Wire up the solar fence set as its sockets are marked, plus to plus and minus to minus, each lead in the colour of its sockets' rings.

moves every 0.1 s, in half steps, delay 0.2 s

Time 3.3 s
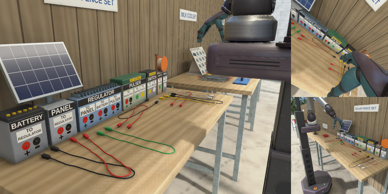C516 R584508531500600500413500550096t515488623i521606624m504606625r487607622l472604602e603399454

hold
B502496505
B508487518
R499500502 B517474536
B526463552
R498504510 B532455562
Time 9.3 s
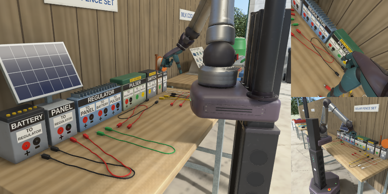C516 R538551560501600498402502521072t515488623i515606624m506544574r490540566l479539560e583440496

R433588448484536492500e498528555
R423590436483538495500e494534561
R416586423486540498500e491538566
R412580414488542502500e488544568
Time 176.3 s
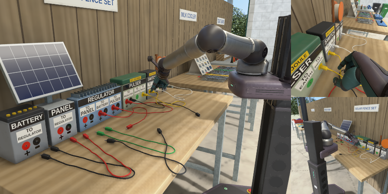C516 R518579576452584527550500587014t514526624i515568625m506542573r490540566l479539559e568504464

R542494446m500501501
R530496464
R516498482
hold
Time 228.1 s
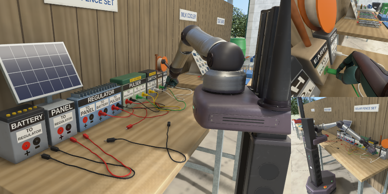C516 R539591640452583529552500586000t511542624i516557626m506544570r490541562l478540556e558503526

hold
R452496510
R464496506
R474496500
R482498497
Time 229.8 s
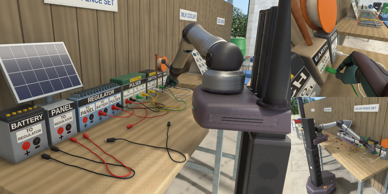C516 R538590639451582529550500586000t513543624i516557626m506544570r490541562l478540556e560500526

Ri502490497
hold
hold
R477498500t502503499i501491497l501500501
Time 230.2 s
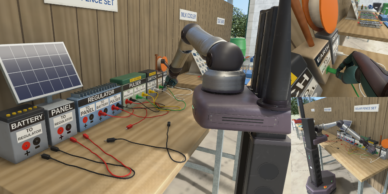C516 R538590639451582529551500586000t513545624i516558626m506544570r490541562l478540556e559501526

R489498499t502494500i501498498m500500502r500500502
R498496497t502485501i500506499m500499503l500499502
R503494495t501482501i499508499m500499503r500500502l500499502
R508490494t500486501i499508500m500500502r500500502l500500502
R511488491t500494500i500506500
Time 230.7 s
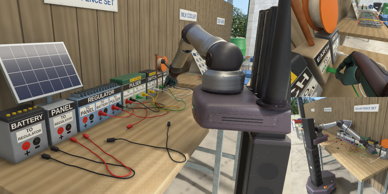C516 R537590639451582529550500586000t515539624i515561625m506543572r490541564l479539557e560500526

R520484487r500499501
R524476476i500499500
R525468445
R519464411
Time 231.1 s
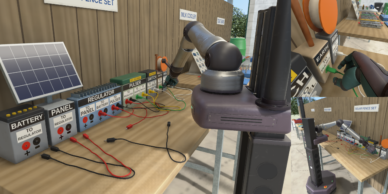C516 R539589638450582529549500587015t515527624i515569625m506543574r490541566l478539559e563498526

R499470383500496500500
R478482369500492500500
R460494366498488501500e492424458
R453498366498486501500e483434460
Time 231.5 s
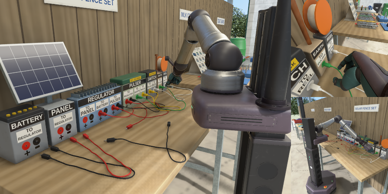C516 R542584628450581529549499587014t515526624i515568625m506543574r490540566l478539559e566484521

R450500366498486501500e482442461
R451500365500486500500
R451500365500486500500
R450500366500486500500
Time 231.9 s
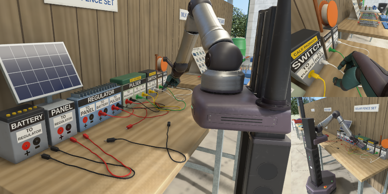C516 R535583603448581525543500590014t515526624i515567625m507543574r490540566l478539559e564471513

R451500368498486501500
R451500368498486501500
R451500368498486501500
R451500368500486500500
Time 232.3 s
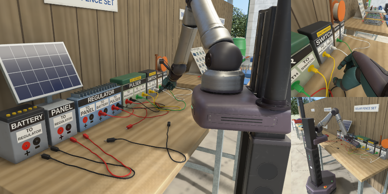C516 R528583583446581522537499593014t515526624i515567625m507543574r490540566l478539559e560463507

R453500366500486500500
R453500366500486500500
R453500366500486500500
R450500369500486500500
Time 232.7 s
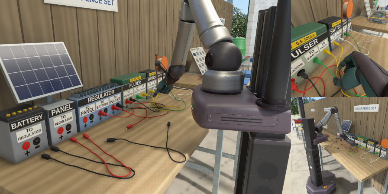C516 R518583558444581517528500596014t515526624i515567625m506543574r490540566l478539559e554459501

R439500375500486500500
R427500382498486501500
R419500385498486501500
R418500387498486501500
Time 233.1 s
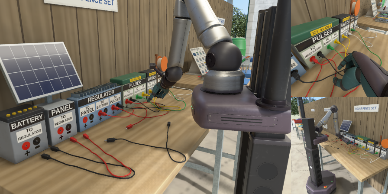C516 R509583535443581512521499598014t515526624i515567625m507543574r490540566l478539559e546456496

R424500384500486500500
R428500384500486500500
R434500379500486500500
R437500376500486500500e440510456
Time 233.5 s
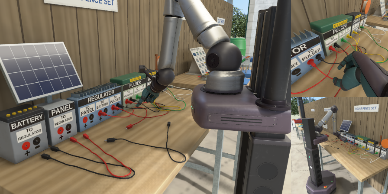C516 R495583516442581507513500599014t515526624i515567625m506543574r490540566l478539559e535456489

R444502371500486500500e440512453
R451504371500486500500
R457510368498488501500
R466516366498488501500
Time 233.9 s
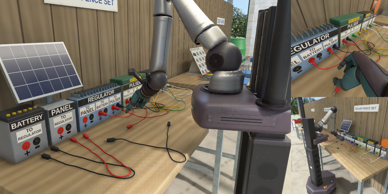C516 R484583494442581503505500600014t515526624i515567625m507543574r490540566l478539559e524458481

R487522368498490501500
R510526374
R523524400
R521520430
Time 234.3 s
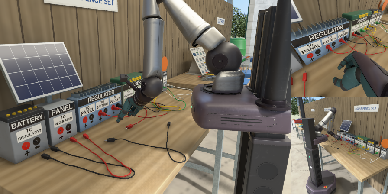C516 R477585474442581499498500600014t515526624i515567625m506543574r490540566l478539559e512463472

R514512463
R506504485500500500500
R503500498
hold
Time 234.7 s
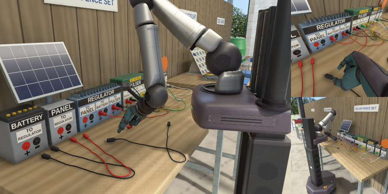C516 R480589457441581498496500600014t515526624i515567625m506543574r490540566l478539559e503470464

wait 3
R502500503
hold
R502500503
hold
R501500502
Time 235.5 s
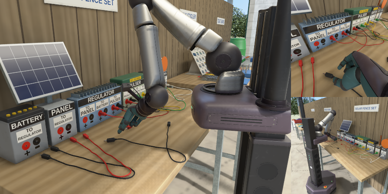C516 R480590457442581498496500600014t515526624i515567625m507543574r490540566l478539559e503470464

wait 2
R488504502501502494500
R473510501500504487500
R454522500499506480500e501502507
R447534501499508476500
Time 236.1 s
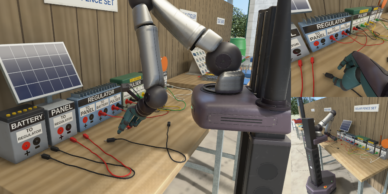C516 R479590457443582498497500600014t515526624i515567625m507543574r490540566l478539559e503470464

R460546501499506480500
R476550501499504486500
R493540501
R498526501500500497500
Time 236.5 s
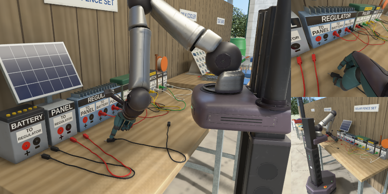C516 R472597457454589500501500600014t515526624i515567625m507543574r490540566l478539559e502472465

hold
R501504502
hold
hold
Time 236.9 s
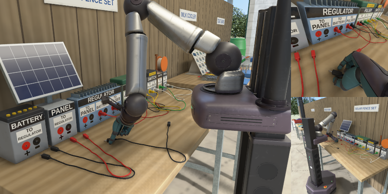C516 R471601457456590500501500600014t515526624i515567625m506543574r490540566l478539559e499476464

Rt500505500i500495500
hold
Rt500505500i500495500
Rt500505500i501495500
Rt499505500i500495500
Rt499505500i500495500
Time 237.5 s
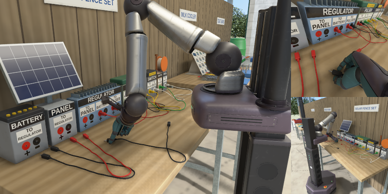C516 R471601457456590500501500600009t516529625i515563625m506543574r490540566l478539559e499476464

Rt499506499i501495500
Rt500506498i501495498
Rt500514495i502488495m500500498r500501498l500500498
Rt501520492i503482492m500500497r500500497l501500497
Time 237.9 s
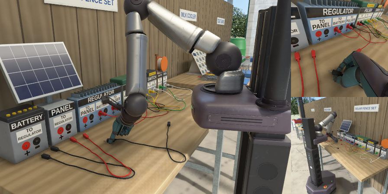C516 R471601457456590500501500600004t516532625i516559626m506543574r490540566l478539559e499476464

R503492500t501518494i503484494m500500497r500500497
R501478502t500511497i502490497m500500497r500500497l501501497
R499458506501506502500t500508497i501492497m500500497r500500497
R496438514501516504500t500508498m500500497r500500497l500500498
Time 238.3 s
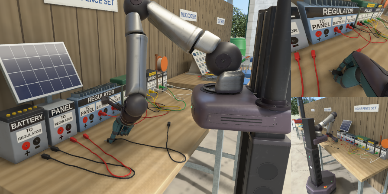C516 R471601458456590500501500600001t516534624i516558625m507544571r490540563l479539557e499476464

R492426529502528506500m500500497r500501497l500500498
R485420548502538509500m500500497l500500498
R475432571503544510500
R466452589504546512500t501510497m500500497r500501498l500501498
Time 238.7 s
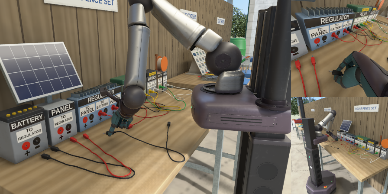C516 R470592460454589504509500600002t515533624i516558625m507544568r490540559l479540554e504469464

R460478598504548512500e508508532
R456500602504548512500
R454524590503540510500m500501498r499501499l500501499
R451542570502526506500
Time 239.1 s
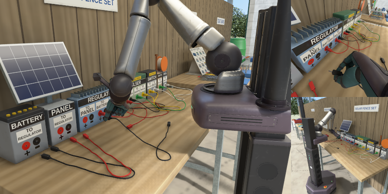C516 R465583473452585519534499594002t515534624i516558625m507544564r490542557l478541551e510464468

R455546546501514504500t502510497i502490497r500501499
R461534531
R474516518
R487504510t501509497i501491497
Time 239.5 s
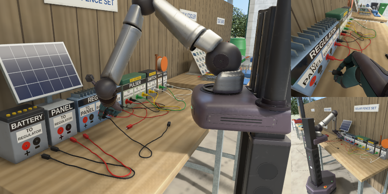C516 R456589487453583529552500586003t516534624i516558625m507545562r490542556l478542551e505472472

hold
hold
hold
R495500504
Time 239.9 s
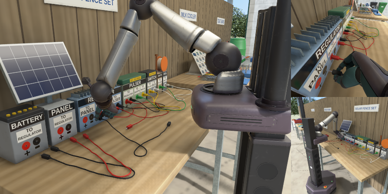C516 R453591489452583529552500585003t516534624i516558625m507545562r490543556l478542551e503475473

R489500506499502498500
R485500507
R486500508
R488498507
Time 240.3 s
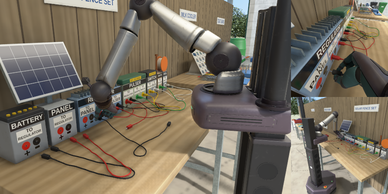C516 R452591490452583529552500585003t516534624i516558625m507545562r490543556l478542551e503475473

R491498507
hold
hold
hold
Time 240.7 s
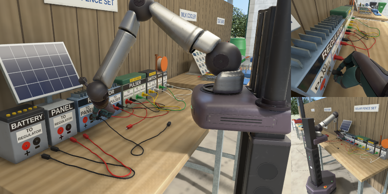C516 R449591491453583529553500585003t516534624i516558625m507545562r490543556l478542551e503476474

R497498502t502510497i502490496
R491498505t502512497i502488496
R487496506
R483496508t502515495i502485494
